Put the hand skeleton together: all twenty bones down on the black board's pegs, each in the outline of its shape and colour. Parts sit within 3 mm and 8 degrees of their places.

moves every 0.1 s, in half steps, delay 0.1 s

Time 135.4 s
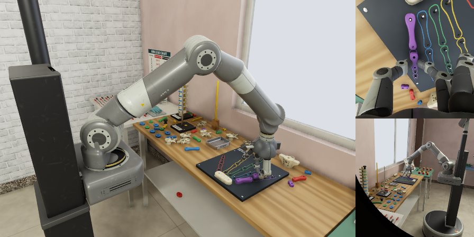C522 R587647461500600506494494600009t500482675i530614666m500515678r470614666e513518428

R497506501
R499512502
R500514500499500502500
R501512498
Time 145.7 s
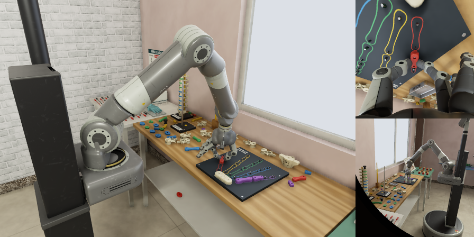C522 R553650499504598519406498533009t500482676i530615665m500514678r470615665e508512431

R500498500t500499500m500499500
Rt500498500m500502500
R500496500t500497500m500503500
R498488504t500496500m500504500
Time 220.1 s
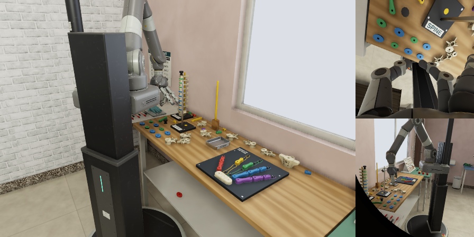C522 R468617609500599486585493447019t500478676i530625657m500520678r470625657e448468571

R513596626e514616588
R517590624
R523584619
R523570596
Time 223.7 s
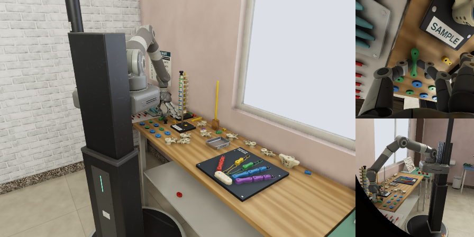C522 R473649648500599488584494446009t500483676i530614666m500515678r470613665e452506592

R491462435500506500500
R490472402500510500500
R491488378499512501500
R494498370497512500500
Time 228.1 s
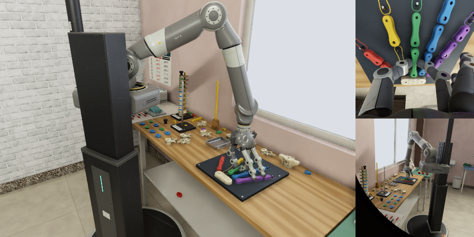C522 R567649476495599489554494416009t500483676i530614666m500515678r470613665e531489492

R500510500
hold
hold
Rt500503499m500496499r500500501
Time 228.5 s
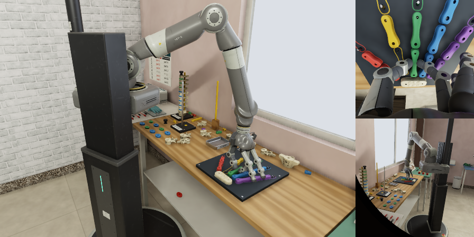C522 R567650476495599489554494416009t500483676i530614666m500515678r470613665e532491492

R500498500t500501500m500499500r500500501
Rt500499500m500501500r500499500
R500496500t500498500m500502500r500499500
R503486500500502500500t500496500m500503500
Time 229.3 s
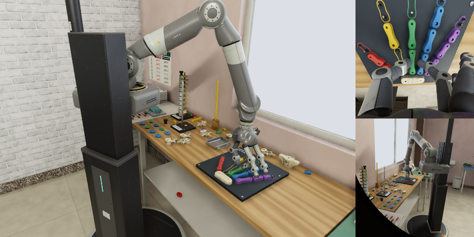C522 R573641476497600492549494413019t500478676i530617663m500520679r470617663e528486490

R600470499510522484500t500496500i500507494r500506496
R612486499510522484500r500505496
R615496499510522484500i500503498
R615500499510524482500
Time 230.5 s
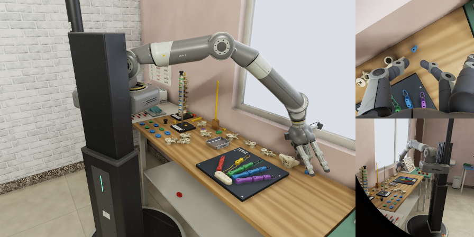C522 R645640476533595500499500400027t500474676i530625657m500524678r470624657e540521487

R540554500500508489500
R518550499499504493500
R506534500
R499516501
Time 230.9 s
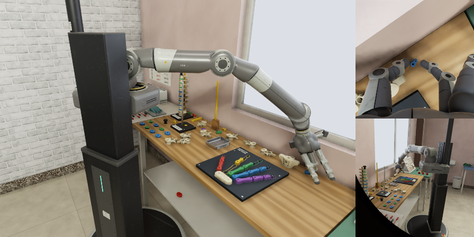C522 R651649475537593498495500400027t500474676i530625657m500524678r470624657e542532488

hold
hold
hold
R501510501
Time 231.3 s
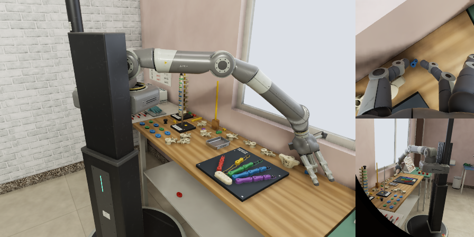C522 R651650476537593498495500400027t500474676i530625657m500524678r470624657e542533488

R503520500
R500524500500502500500
R500516500
R500510500
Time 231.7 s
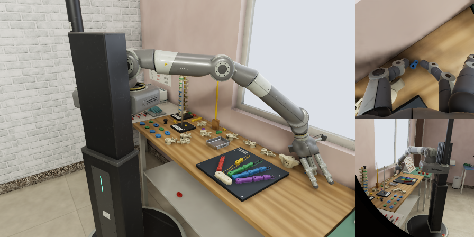C522 R651654476537593498494500400027t500474676i530625657m500524678r470624657e542538489

R500504500
hold
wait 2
Rt500505500m500496500
hold
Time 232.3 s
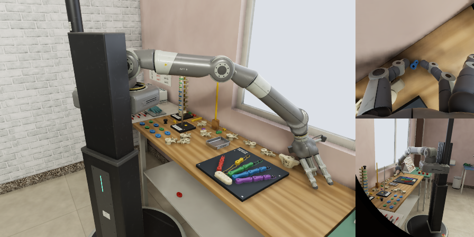C522 R651654476538593498494500400027t500474676i530625657m500524678r470624657e542538489

Rt500505500m500496500
Rt500505500m500496500
Rt500505500m500496500
Rt500505500m500496500
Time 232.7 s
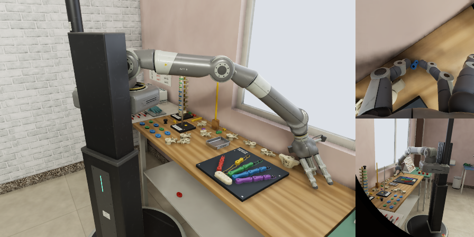C522 R651654476538593498494501400018t500478676i530625657m500519678r470624657e542538489

Rt500506500m500495500
Rt500506500m500496500
Rt500506500m500495500
Rt500502499m500498499
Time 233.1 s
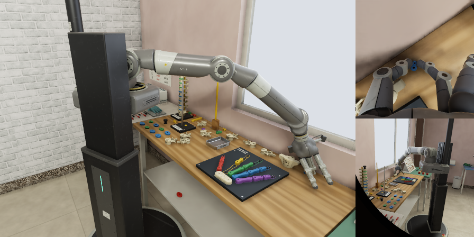C522 R651654476538593498494501400009t500483677i530625657m500515678r470624657e542538489

Rt500502498i500498502m500496498r500496504
Ri500496504r500494505
Rt500504499i500495504m500495499r500493506
Ri500496503r500495504
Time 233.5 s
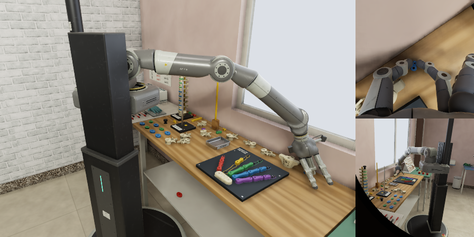C522 R651654476538593498494501400009t500483676i530622660m500515678r470620661e542538489

R499502499i500497502r500495504
R499498499i500495504r500496503
R499492499
R499482499
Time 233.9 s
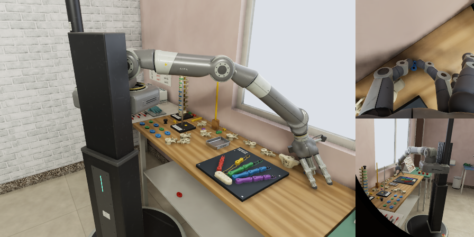C522 R651653476538593498494500400008t500483676i530616664m500515679r470614665e542537489

R500482500
hold
R500498500
hold
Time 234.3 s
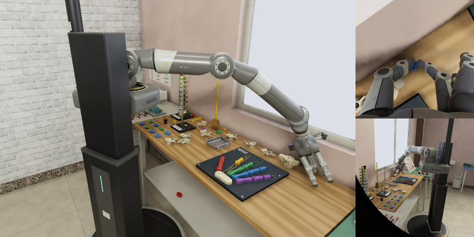C522 R651651476537593498494500400008t500484676i530614666m500515679r470614665e542535489

hold
hold
R500490500
R500474500
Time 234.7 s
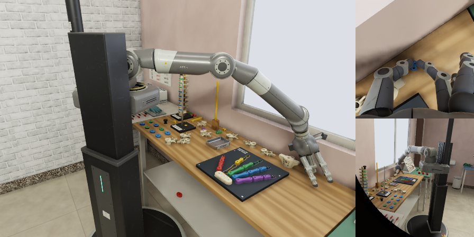C522 R651650476537593498494500400008t500484676i530614666m500515679r470614665e542534489

R493452501500496500500
R482440501500492500500
R459440504500484500500
R434450510501474501500
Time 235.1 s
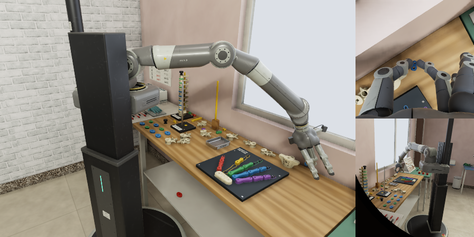C522 R647639476538592500501500400008t500484676i530614666m500515679r470614665e540518487

R409468511501466501500e465402439
R395488514501462501500e460420429
R390508517500460503500e460444426
R391524518500460503500e463468424
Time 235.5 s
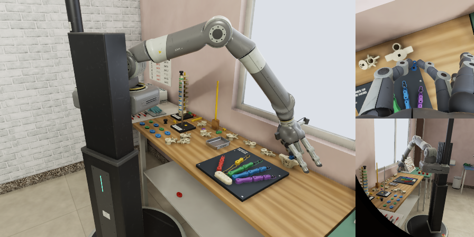C522 R625635479537593510528499404008t500484676i530614666m500515679r470614665e532499473

R404544514501462501500e473496428
R422554510501468501500
R451550507503480503500
R475534506501490501500
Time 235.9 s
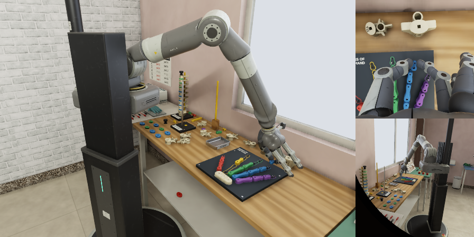C522 R608645482533593518549500413008t500484676i530614666m500515679r470614665e528501462

R490516501
R497504500501498501500
hold
hold
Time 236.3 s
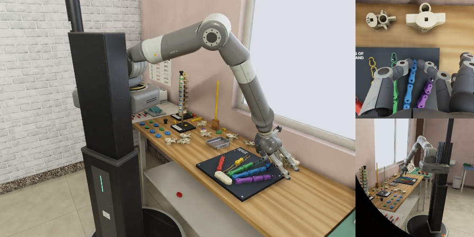C522 R607647482532593519551500414008t500484676i530614666m500515679r470614665e528503460

R500504500
R500506500
R500510500
R500512500
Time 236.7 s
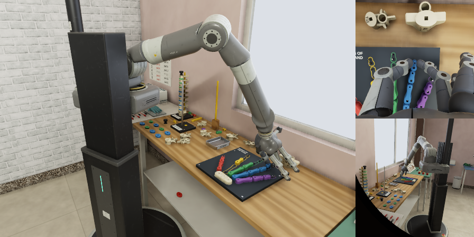C522 R607648482532593519551501414008t500484676i530614666m500515679r470614665e528503460

R499512501
R500508500
hold
hold
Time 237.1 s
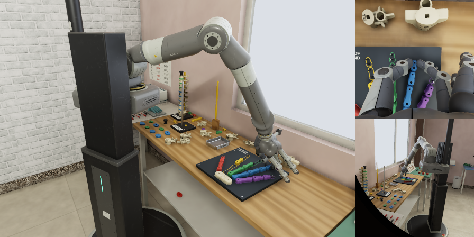C522 R607650482532593520551501414008t500484676i530614666m500515679r470614665e529505460

Rt500502499m500496498r500499501
Rt500501500m500499500r500499500
R500498500t500499500m500501500r500500499
R499494501t500498500m500502500r500501499
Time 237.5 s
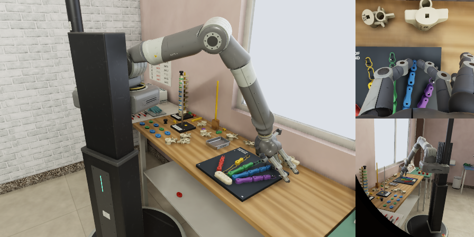C522 R607650482532593519551501414009t500483677i530614666m500515679r470613666e529505460

R497486503t500496500m500504500
R492476508t500500499m500500499
R477456525t500495500i500504497m500504500r500504498
R462438544499500501500t500497500i500507494r500507495
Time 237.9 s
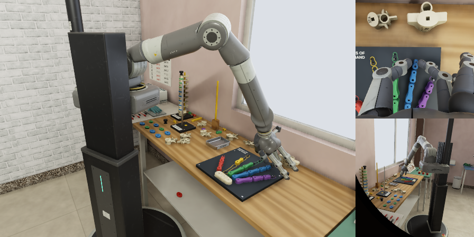C522 R605646484532593519551501414013t500481676i530614666m500517678r470615665e528502460

R443428568497502503500t500497500i500508493m500503500r500507494
R431434586i500506495r500505495
R425454595499502504500i500504496r500504497
R426474599499502504500i500503498
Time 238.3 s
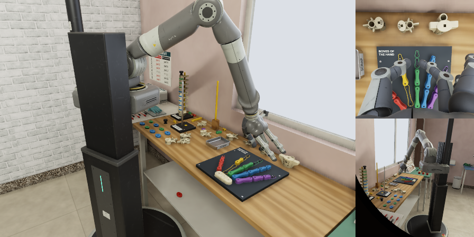C522 R590631502531593518550500413019t500478676i530623658m500520678r470623658e522480476

R428488600499502504500
R431496600499502504500
R434500603497502503500
R436500603496502504500
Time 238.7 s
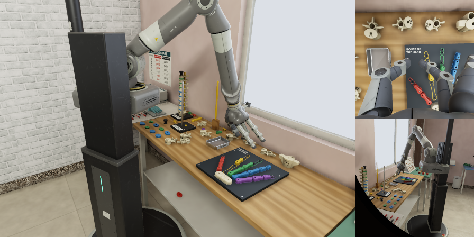C522 R575629524529594516548500412019t500478676i530625657m500520678r470624657e520473497

R439500606r500500499
R441500605499502504500
R445500603499502504500r500501499
R449500605497502503500
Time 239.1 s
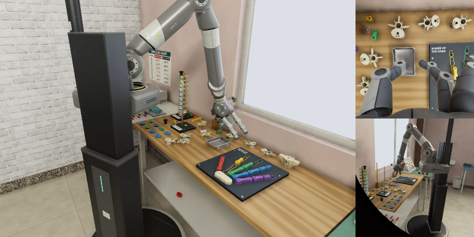C522 R562630547527595514546500411019t500478676i530625657m500520678r470624657e515470521

R453500603497502503500
R455500602
R456500600499502501500
R459500600497502503500
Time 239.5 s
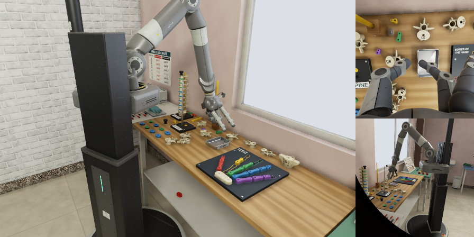C522 R552630570526596512545499411019t500478676i530625657m500520678r470625657e504471544

R462498606
R463500608497500503500
R463500610497502503500e422526583
R463500616499502501500e422532575
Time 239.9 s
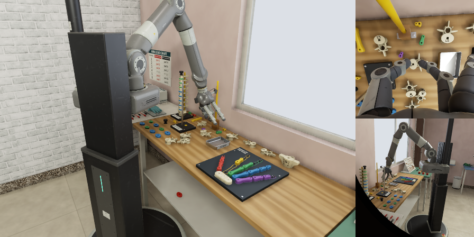C522 R544630593523597510544499410019t500478676i530625657m500520678r470625657e487475564

R466504616499502501500e425540572
R469510619500502503500e434550569
R473526620499502504500e445566566
R476548620e458588565
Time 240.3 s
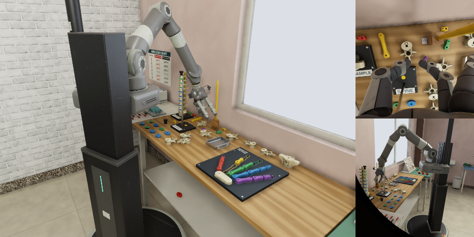C522 R537632619521597508542499409019t500478676i530625657m500520678r470625657e472487580

R480564613499500501500e470598558
R485568598e484598547
R490562572501502501500
R496544541
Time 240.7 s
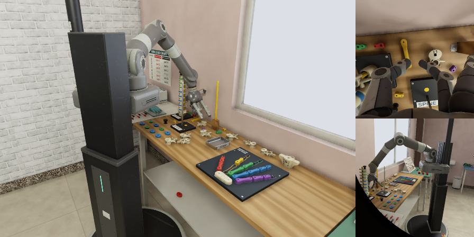C522 R533646641520598506541498409019t500478676i530625657m500520678r470625657e467508591

R499524518
R500508506
hold
R503500497500500500500
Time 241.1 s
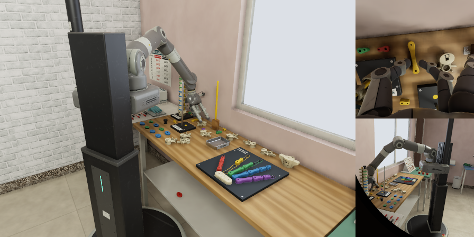C522 R533649643520598507541498409019t500478676i530625657m500520678r470625657e467512591

hold
hold
R497504500497500500500
R496510501492502500500
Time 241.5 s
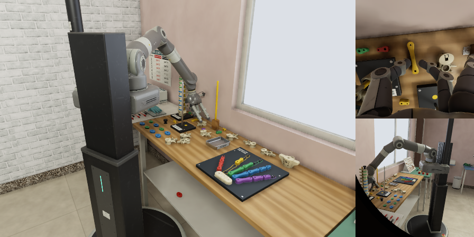C522 R533650643520598506541498409019t500478676i530625657m500520678r470625657e467512592

R496516501
R499516501496500499500
R500512500
R500508500500500500500t500505500m500495500
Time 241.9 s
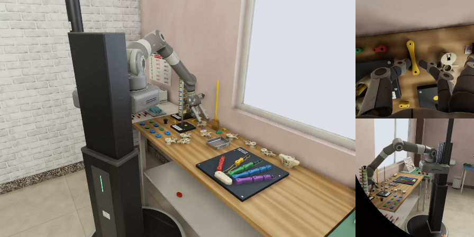C522 R532653643520598502540494409019t500478676i530625657m500520678r470625657e466517593

R500506500t500506500
R500504500t500506500m500494500
Rt500506500m500494500
Rt500502499m500497499
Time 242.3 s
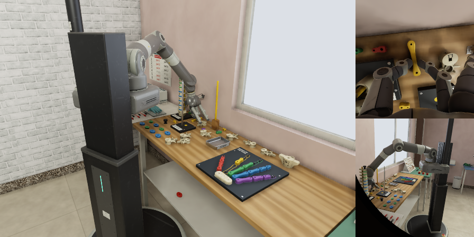C522 R532654643520598502540494408010t500483677i530625657m500516679r470625657e466518593

Rt500503499i500497502m500496498r500496504
Rt500502498i500496504r500493506
Ri500494505r500493506
Ri500493506r500496503
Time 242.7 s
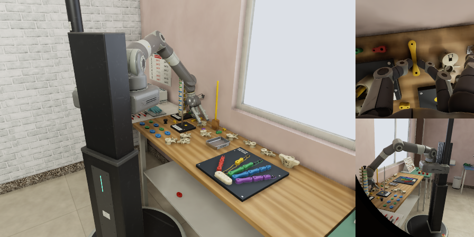C522 R532654643520598502540494408009t500483676i530621660m500515678r470619662e466518593

R500496500i500495504r500496503
R500492500
R500484500i500498501r500496503
R500480497
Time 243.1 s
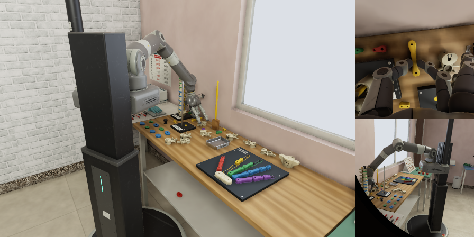C522 R532652643520598502540494408009t500483676i530615665m500515678r470615664e466516593

R500486500i500498501
hold
hold
hold
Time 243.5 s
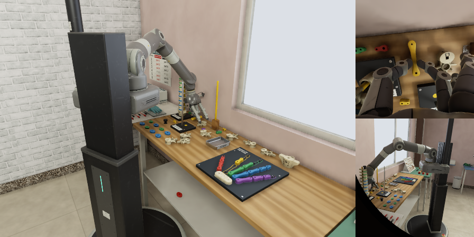C522 R532651643520598502540494409009t500483676i530613666m500515678r470614666e465515593

R501488496
R503474489
R506454469
R510436442500498500500
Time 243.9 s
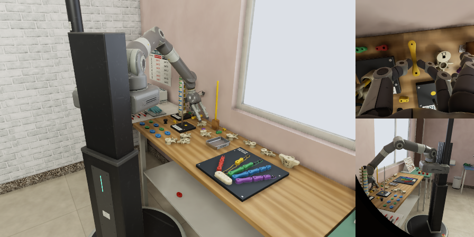C522 R533645640520598502540494409009t500483676i530613666m500515678r470614666e465509591

R513424414
R517424393499498501500
R518440383499496501500
R518458380499496501500
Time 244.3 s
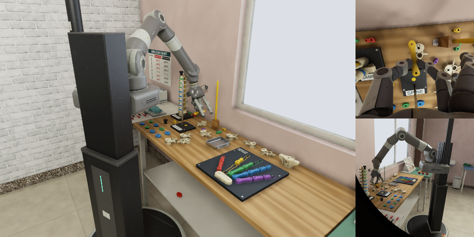C522 R536630618520598503542494410009t500483676i530613666m500515678r470614666e468487581

R520478378
R518492380499498501500
R518500380497496500500
R518500380
